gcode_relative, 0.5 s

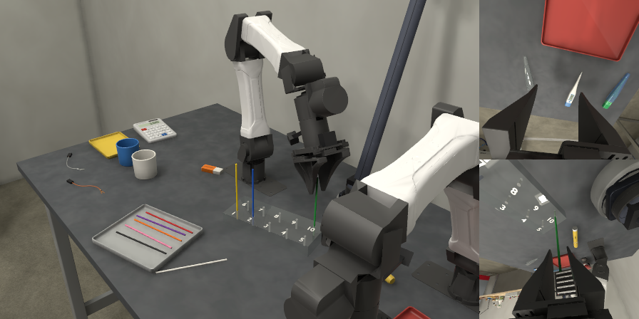R 139 -18 129, 13 46 -88, -96 27 0, 28. L 399 296 109, -5 -1 -100, 5 100 -2, 75. Camera 822 521 655, -58 -67 -47, -75 66 -2

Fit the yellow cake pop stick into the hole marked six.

T1 G91 G1 X0.1 Y0.3 Z13.0
